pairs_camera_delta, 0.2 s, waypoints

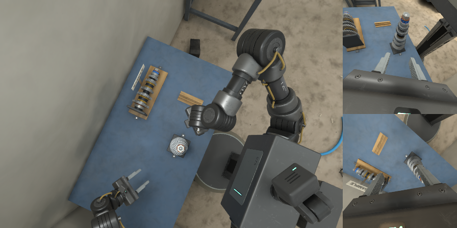R 97 34 885, 0 11 99, 40 91 -10, 90. L -131 283 911, 62 -37 69, 59 81 -9, 52. Camera 1231, 0 -11 -99

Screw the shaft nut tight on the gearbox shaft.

done
